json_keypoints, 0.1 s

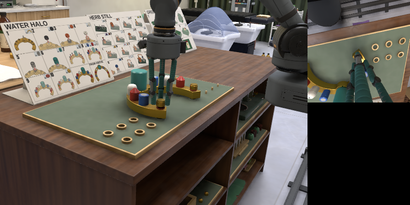R 430 313 77, 0 1 -100, -54 84 1, 34. Base. Camera -85 1132 426, 52 -78 -35, -83 -56 4
{"arm": {"points": [430.6, 312.2, 197.2, 444.8, 290.4, 77.0, 415.4, 335.9, 77.5]}, "base": [0.0, 0.0, 0.000]}

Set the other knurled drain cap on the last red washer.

{"arm": {"points": [430.1, 312.4, 197.3, 445.1, 289.7, 77.0, 414.2, 337.0, 77.5]}}
